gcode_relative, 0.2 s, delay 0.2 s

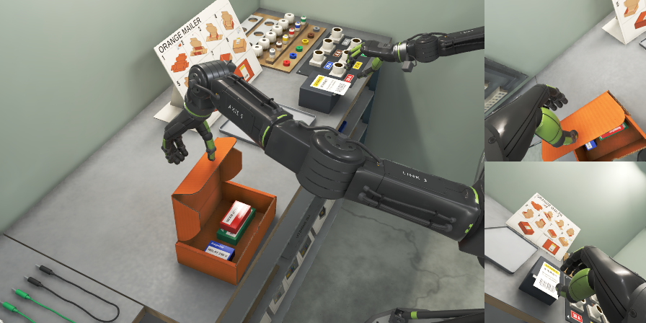R 498 -470 971, 51 1 -86, 86 1 51, 26, tips 15 26 124, 21 67 125, 4 68 125, -13 68 121, -27 70 109. L 666 192 1072, -26 0 -97, -96 -4 26, 58, tips 15 -10 124, 21 -84 125, 4 -83 125, -13 -83 122, -27 -86 109. Base. Camera 194 876 1797, 34 -66 -67, -89 -46 0

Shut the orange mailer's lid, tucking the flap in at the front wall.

T1 G91 G1 X-1.7 Y-1.9 Z-4.1 A-0.1 B-1.7 C-0.5 S26.4
T2 G91 G1 X-3.4 Y-0.1 Z-10.0 A0.0 B0.0 C0.0 S55.2
T2 M100 (thumb) 0.0 -2.3 0.0
T2 M100 (index) 0.0 1.5 0.0
T2 M100 (ring) 0.0 1.2 0.0
T2 M100 (little) 0.0 1.4 0.0
